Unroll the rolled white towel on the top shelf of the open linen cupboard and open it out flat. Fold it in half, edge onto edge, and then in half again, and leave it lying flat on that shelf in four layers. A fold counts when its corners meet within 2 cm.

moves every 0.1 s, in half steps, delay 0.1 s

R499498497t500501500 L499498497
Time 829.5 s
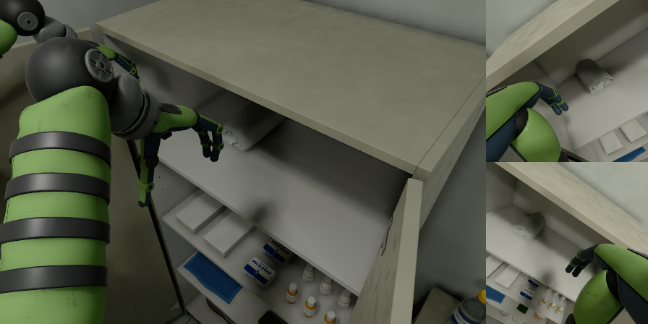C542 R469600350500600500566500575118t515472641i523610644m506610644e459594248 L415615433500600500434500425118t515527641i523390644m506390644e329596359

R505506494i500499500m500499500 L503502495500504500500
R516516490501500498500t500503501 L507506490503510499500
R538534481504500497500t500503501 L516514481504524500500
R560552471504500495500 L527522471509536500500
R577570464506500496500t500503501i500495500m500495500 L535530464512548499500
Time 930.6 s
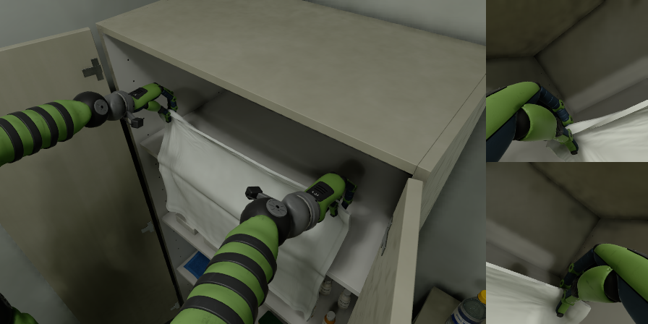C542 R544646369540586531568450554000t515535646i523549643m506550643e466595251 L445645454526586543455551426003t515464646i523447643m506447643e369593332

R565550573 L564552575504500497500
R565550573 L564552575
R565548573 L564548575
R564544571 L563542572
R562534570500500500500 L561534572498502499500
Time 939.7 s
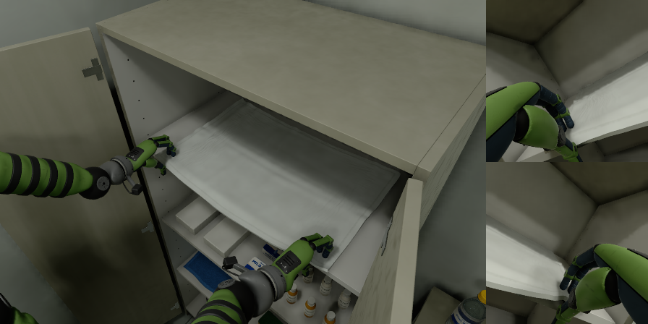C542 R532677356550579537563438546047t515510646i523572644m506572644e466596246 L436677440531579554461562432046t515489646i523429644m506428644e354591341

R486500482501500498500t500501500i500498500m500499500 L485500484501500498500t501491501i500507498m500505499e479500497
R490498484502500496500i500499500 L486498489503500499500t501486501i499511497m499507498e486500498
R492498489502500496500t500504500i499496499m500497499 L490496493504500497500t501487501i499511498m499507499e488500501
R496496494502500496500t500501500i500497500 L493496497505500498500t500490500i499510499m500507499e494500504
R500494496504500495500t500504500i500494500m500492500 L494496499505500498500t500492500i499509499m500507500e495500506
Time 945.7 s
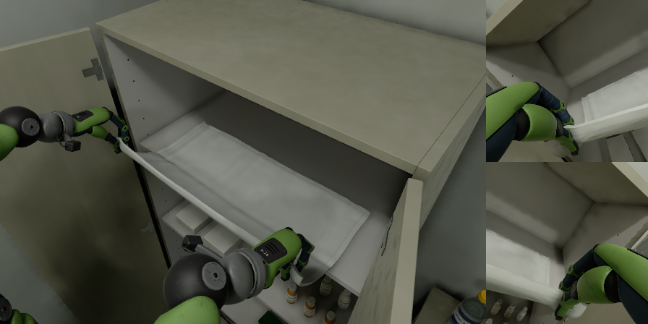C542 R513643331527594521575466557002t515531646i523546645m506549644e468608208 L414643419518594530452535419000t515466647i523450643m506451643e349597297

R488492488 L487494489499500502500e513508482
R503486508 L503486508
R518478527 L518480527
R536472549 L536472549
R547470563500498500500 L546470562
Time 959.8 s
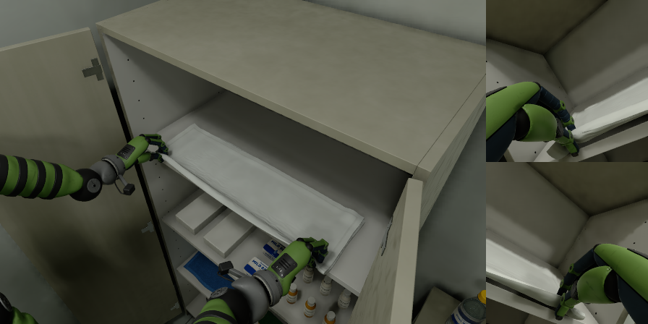C542 R532670354554575539560434545004t515531646i523550645m507549644e467597238 L434670441533575557463566435003t515467647i524449644m506449643e348591338

R522448524481498526500 L516446526472502516500
R525450527478496527500 L520448532472504517500
R525456530481496526500 L522456533472504516500
R526462528482496523500i498489495 L522464533475502515500
R524468529483498521500 L521472530478502514500
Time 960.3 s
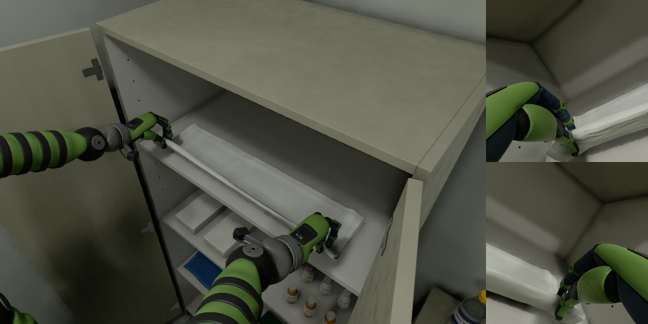C542 R536661359537589528570454554004t515531646i523550645m507549644e464595244 L438660446525588540454547425003t515467647i524449644m506449643e363592331

R525472530484498519500 L522476533478502514500
R530476534484498519500 L526478535479502512500
R533482538484498519500 L527482540479502512500
R536488544483498521500 L534488545476502513500e582528555
R541494549482498523500 L537494551474502516500
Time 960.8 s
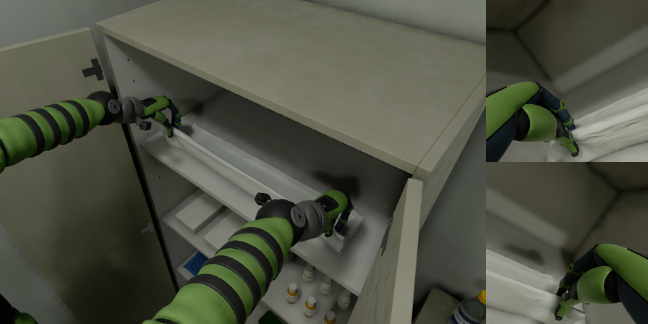C542 R542656365523596518575471560004t515530646i524549645m507549644e461594261 L444655453516595525449530419003t515467647i524449644m506449643e379596337

R543502554482496524500 L539502557474502516500
R545512555482496524500 L539512557474502516500
R538522550483496521500 L535522552478502514500
R534528541485498517500 L531530546481502511500
R526534533489498513500 L525534536485502508500
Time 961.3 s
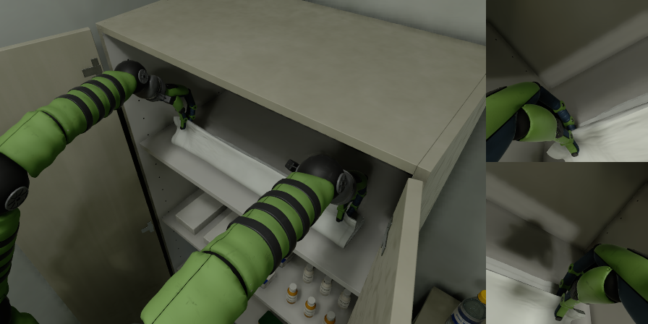C542 R551658376506600505576492564004t515530647i524549644m507549644e470601282 L452658463504600507445508417003t515467647i524449644m506449643e396605354

R524536525493498510500 L519536529488500506500
R515530519 L512530521
R510522511498500504500 L508522515497500501500
R505510504 L503512508
hold
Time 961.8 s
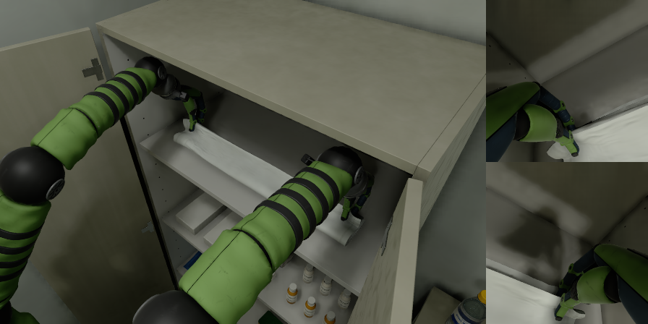C542 R555665381500600501576499565004t515530647i524549644m507549644e475605289 L456664468500600500445500417003t515467647i524449644m506449643e400610362

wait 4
R498498499
Rt501516499m499496498
R500498500t501511499i498494497m499498498 L498498499t500493499i498506497m500503499
R502498501t500502500i499502499m500503499 L499498502t500502500i499500499m500498500
R502498501t500498500i500505500m500505500 Lt500505500i500497500m500496501
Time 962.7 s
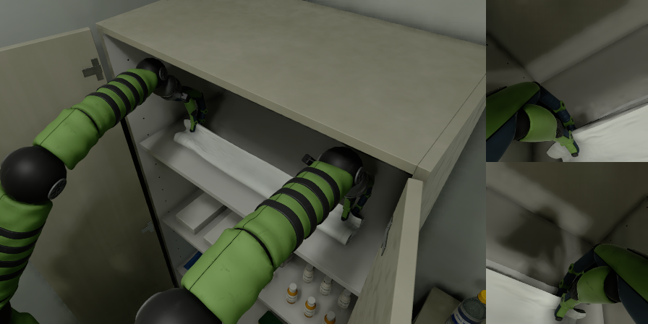C542 R555665381500600501576499565005t515530646i523551644m506550644e475606290 L456665469500600500444500417005t515468647i523448644m506449643e400611362

R502498501t500496500i500505499m500505500 L499498502t500507500i500496500m500495501
R501498503t500494500i500506499m500506500 Lt500507500i500496499m500495500
R501496503500500500500i500504500 L500498500t500506500i499496499
Rt500495500i500504500m500504500 L500498500t500505500i499495500m500497500
R501498503t500496500i500503500m500504500 L500498500t500504500i500496500m500496500
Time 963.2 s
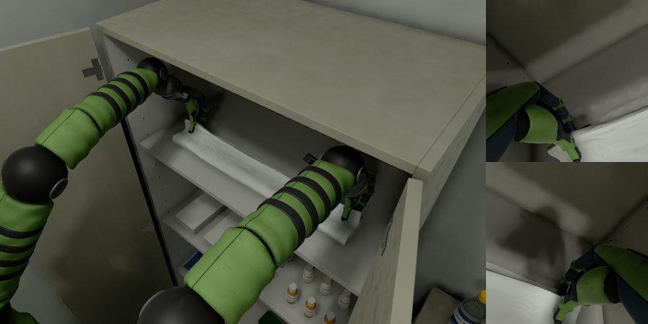C542 R556665382500600500576500565019t515524646i523558644m506558644e476607291 L456665469500600500445500417022t515478647i523441644m506442644e401611363

Rt500495500i500504500m500504500 L500498500i500497500m500496500
R500498504t500496500i500504500m500503500 L502498501t500503500i500497500m500495500
R502496505t500496500i500503500m500503500 L503496504m500497500
R506492510501500498500i500502500 L507494508501500498500t500502500i500498500m500498500
R511490514502500496500 L511490514504500497500
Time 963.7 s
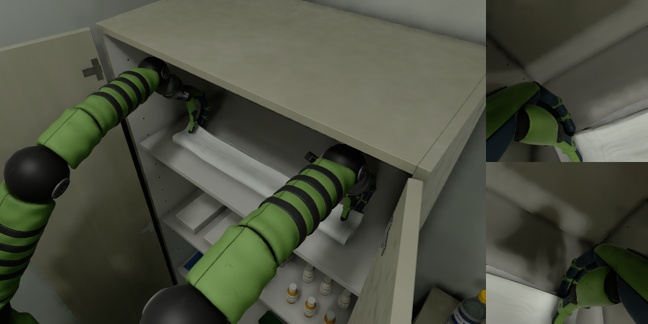C542 R557665383500600500576499565030t515518647i523564643m506564644e477607292 L457665470500600500445500417031t515482647i523436644m506436644e401612364

R515486519505500494500 L517486519506500496500t500501500
R518484522506500492500 L520482523509500495500
R522480524508500493500 L523480527509500495500
R522478528509500491500 L525478530510500494500
R524474529510500489500 L527476531511500492500
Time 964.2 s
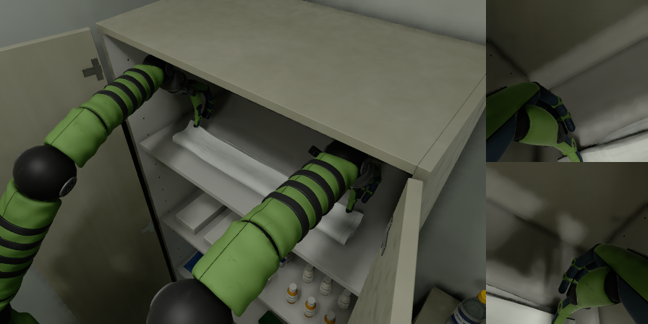C542 R562662389505600505576493565031t514518647i523564644m506564644e478610295 L462661476503600506445506417032t515483647i523436644m506436644e403615367

R525472530511500487500 L529474532513500491500
R523474527510500489500 L526474528513500491500e515520516
R518478522509500491500 L520478523511500492500
R511484514505500494500 L513484515507500495500
L505490507
